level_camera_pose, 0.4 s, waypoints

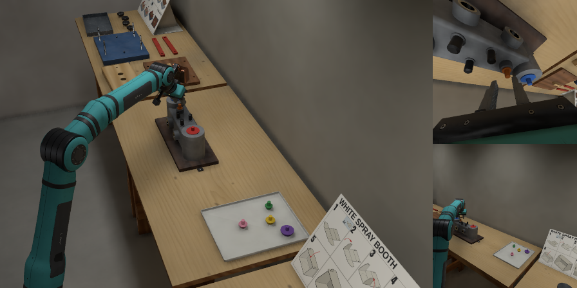R -158 1164 1936, 26 83 49, -88 0 47, 30. Camera 2167, 0 58 81, 100 0 0
R460791734526583549412500547030

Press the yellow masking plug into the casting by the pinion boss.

R484788698522593530420500560030
